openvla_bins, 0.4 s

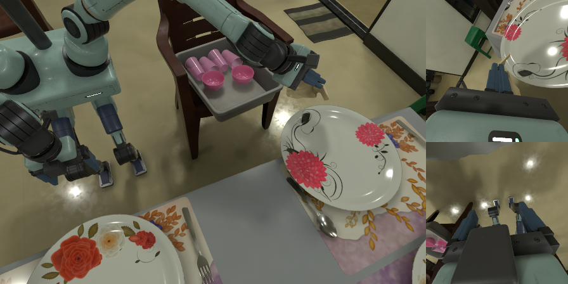R -362 78 613, -2 50 87, -92 32 -21, 94. L 276 -158 619, 83 26 50, -44 84 30, 2. Camera 1333, 2 -50 -87

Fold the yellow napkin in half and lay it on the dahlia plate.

128 128 128 128 128 128 255 64 151 111 94 101 126 1
